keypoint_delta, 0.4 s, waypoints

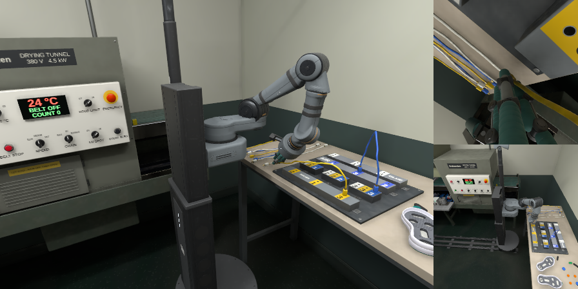R 270 483 1070, -19 69 70, 18 73 -66, 17. Base. Camera 1385, -2 34 94, 100 5 0

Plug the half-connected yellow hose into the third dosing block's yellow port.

R514458489503523480498497501 B500500500
